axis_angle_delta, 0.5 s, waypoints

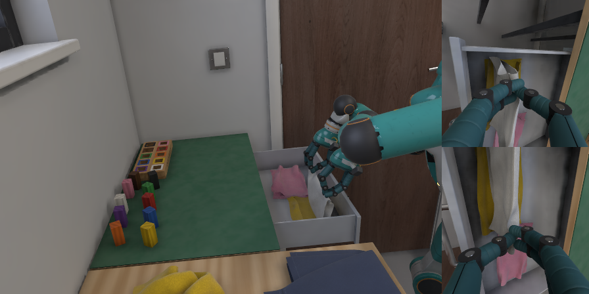R 450 -136 819, 41 13 -90, 86 29 43, 0, tips 0 -8 143, 12 -1 146, -12 4 143. L 399 22 823, 42 13 -90, 85 28 44, 0, tips 0 8 143, 12 5 145, -12 -5 145. Base. Camera 413 980 1415, 28 -87 -41, -96 -26 -10

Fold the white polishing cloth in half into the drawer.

right position: 3.8 1.1 -3.5; rotation: -0.28 0.96 0.00 4.0; thumb: 0.0 1.0 -0.5; index: 0.0 -1.1 -0.6; middle: 0.0 -0.4 -0.1
left position: 3.8 1.2 -3.5; rotation: -0.32 0.95 0.00 3.8; thumb: 0.0 -1.2 -0.6; index: 0.0 0.8 -0.4; middle: 0.0 1.0 -0.4
base: 0.0 0.0 0.0
